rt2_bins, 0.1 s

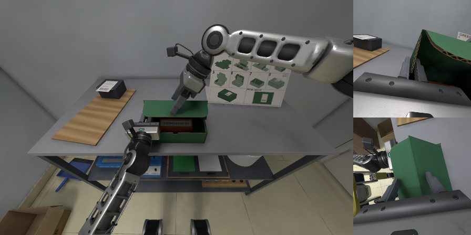R 441 7 196, -6 50 -87, 100 -3 -9, 70. L 476 117 120, 100 0 3, 0 -100 2, 13. Base. Head 0 46. Camera 121 0 452, 70 0 -72, 0 -100 0

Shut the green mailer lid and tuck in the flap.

0 128 128 128 128 128 128 93 129 129 129 128 128 128 177 128 128 128 128 128
